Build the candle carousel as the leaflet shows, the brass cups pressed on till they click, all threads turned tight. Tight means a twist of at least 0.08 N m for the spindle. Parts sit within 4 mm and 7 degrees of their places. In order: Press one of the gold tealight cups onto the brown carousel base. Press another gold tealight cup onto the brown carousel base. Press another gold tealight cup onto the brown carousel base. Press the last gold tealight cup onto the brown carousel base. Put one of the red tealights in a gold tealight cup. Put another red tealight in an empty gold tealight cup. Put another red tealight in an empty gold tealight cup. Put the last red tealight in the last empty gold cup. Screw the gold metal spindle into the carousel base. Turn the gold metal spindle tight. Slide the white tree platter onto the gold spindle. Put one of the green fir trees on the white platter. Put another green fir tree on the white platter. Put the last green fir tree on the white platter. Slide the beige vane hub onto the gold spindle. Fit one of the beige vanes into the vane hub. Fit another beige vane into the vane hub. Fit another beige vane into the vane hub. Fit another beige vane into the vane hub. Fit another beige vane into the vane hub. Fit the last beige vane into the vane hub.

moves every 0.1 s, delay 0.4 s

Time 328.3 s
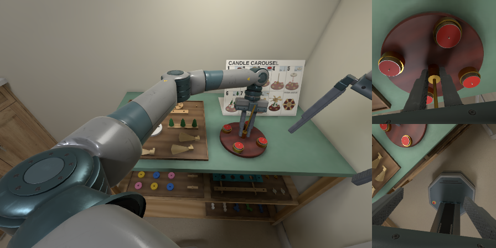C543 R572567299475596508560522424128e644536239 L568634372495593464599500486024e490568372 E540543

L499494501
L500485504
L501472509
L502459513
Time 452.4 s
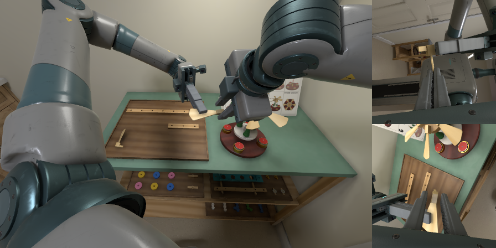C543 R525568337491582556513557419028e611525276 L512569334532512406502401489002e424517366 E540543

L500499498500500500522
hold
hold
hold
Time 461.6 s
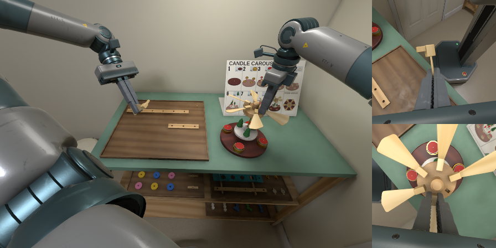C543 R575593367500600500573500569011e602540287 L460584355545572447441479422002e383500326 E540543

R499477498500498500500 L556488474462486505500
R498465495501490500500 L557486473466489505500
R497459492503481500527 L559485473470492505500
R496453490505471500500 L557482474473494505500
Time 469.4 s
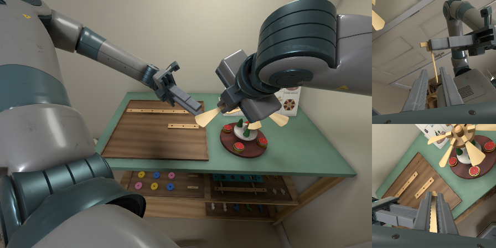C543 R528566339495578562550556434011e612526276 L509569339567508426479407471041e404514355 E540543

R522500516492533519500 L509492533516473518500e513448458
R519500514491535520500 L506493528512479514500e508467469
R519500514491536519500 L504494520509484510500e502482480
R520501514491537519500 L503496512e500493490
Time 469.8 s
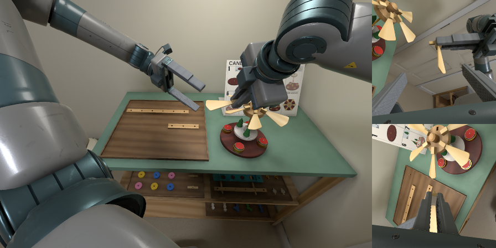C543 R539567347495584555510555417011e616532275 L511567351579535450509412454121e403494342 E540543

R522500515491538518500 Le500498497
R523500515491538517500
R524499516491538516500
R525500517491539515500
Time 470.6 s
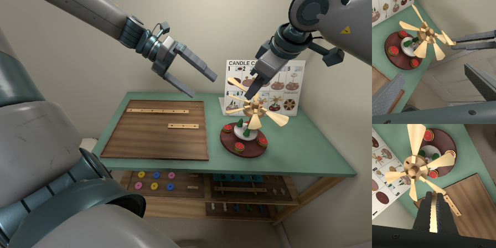C543 R553568358496592539425523438011e614536278 L514565363580557483542426447128e406479328 E540543

R519502513492540510500
R518503511492541509500
R517503510491541508500
R515504508492541507500e481490510
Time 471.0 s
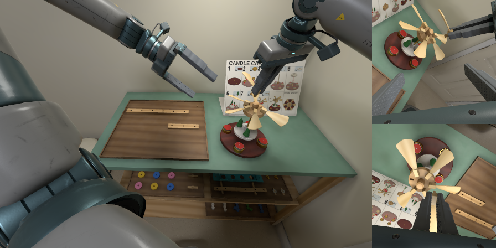C543 R561568364497596530403504477011e610535280 L514565363580557483541426447128e406479328 E540543

R514505508492541506500e479490510
R517508510493540505500
R520513512493538504500
R520519512493538503500
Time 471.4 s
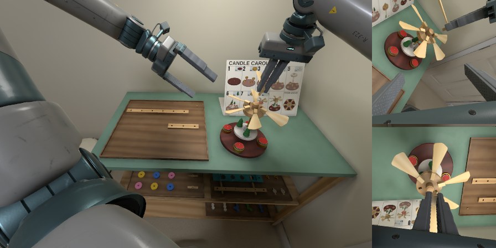C543 R567569369498598521403493524011e605534284 L514565363580557483541426447128e406479328 E540543

R517524510492539502500
R511525505493537501500
R506524501494533500500
R502519498495526500500
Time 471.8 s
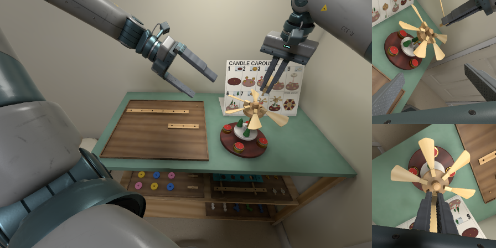C543 R573572372499599512425491566011e598531287 L514565363580557483541426447128e406479328 E540543

R501514497497519500500
R500508497498511500500 L500498498
hold
hold
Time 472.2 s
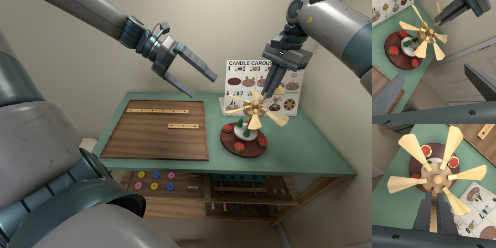C543 R577581375500600503460497592011e591534291 L514565363580557483541426447128e406479328 E540543

hold
R500499498500501500500
R500499497500502500500
R500498497500503500500
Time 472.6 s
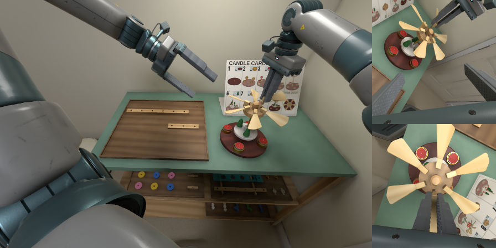C543 R577585375500600500476500597011e588536292 L514565363580557483541426447128e406479328 E540543

R500499497
R500503497
R500508498
R500511498
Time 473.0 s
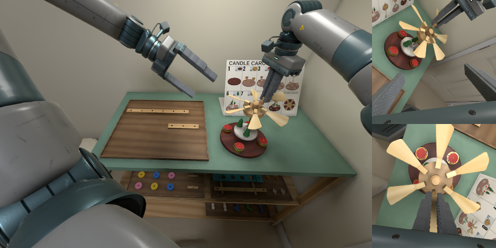C543 R577585375500600500478500597011e588536292 L514565363580557483541426447128e406479328 E540543

R500511498
R500510498
R500510498501499500500
R500510498501498500500
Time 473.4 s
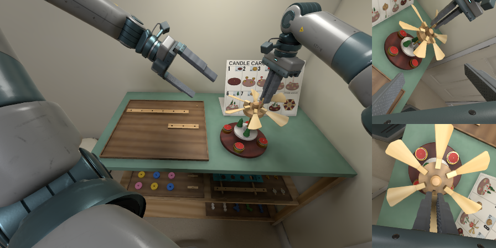C543 R578586375500600500479500598011e589536292 L514565363580557483541426447128e406479328 E540543

R500509498
R500506498500498500500
hold
hold
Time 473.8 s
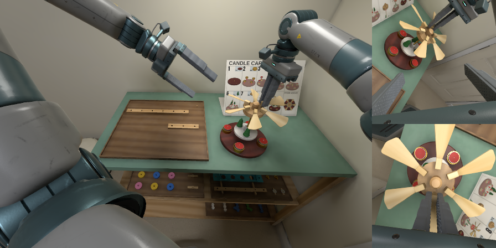C543 R578590375500600500479500598011e590539292 L514565363580557483541426447128e406479328 E540543

hold
R500499498500500500510
R500499498500500500507
hold
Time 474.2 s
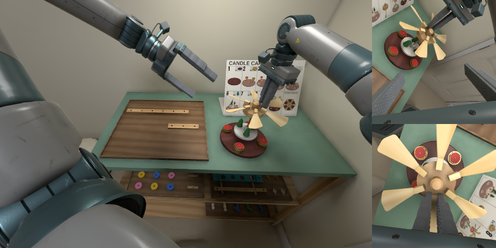C543 R577592375500600500477500597011e591541292 L514565363580557483541426447128e406479328 E540543

hold
R500497498
R500489498
R501479496
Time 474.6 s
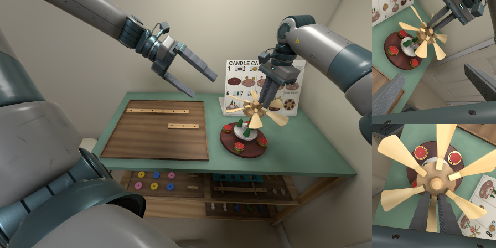C543 R578592375500600500477500597018e591541292 L514565363580557483541426447128e406479328 E540543

R504467486502501500500
R509461474503502501540
R516462459504502501540e554479467
R520468448504503501540e561478459
R522477441504503501540e564484452
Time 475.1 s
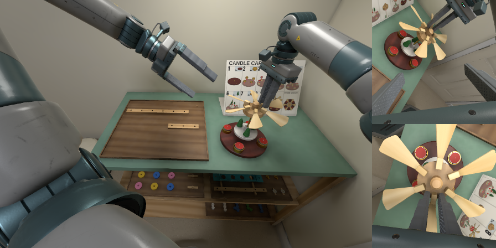C543 R578590375500600500477500597018e590539292 L514565363580557483541426447128e406479328 E540543

R522483438504503502540
R522488438505503502530
R522489438505504502500
R523490437504504502500
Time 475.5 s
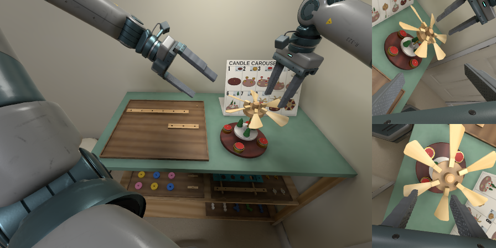C543 R582578365500600505479496598069e606532283 L514565363580557482541426447128e406479328 E540543

R523490438504503502500
R520489443503503502500
R518490450502502502500
R513491461501502501500
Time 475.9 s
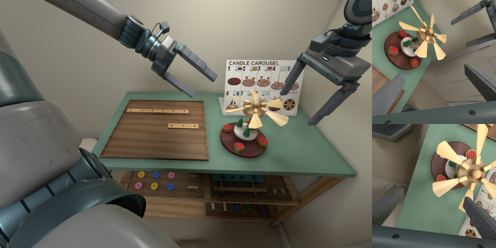C543 R589573345500599511483489598128e626530265 L514565363580557483541426447128e406479328 E540543

R510493472501501501500
R506495483
hold
hold
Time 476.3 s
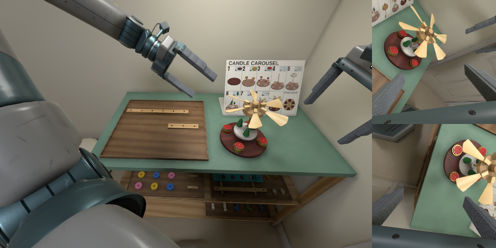C543 R596570327498599517486483598128e639531248 L514565363580557483541426447128e405479328 E540543

hold
hold
hold
hold
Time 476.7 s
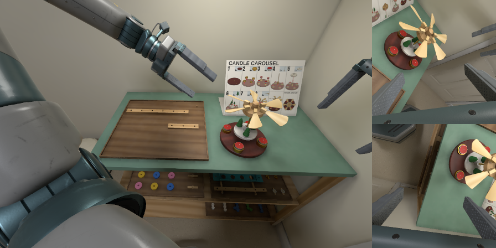C543 R599568320498598518487482598128e643531241 L514565363580557483541426447128e406479328 E540543

hold
hold
hold
hold
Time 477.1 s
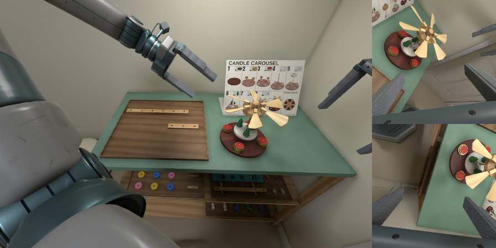C543 R599568320498598517487483598128e643531241 L514565363580557483541426447128e406479328 E540543

hold
hold
hold
hold
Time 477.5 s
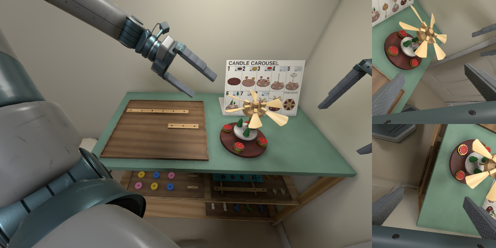C543 R599568320498598517487483598128e643531241 L514565363580557483541426447128e406479328 E540543

done
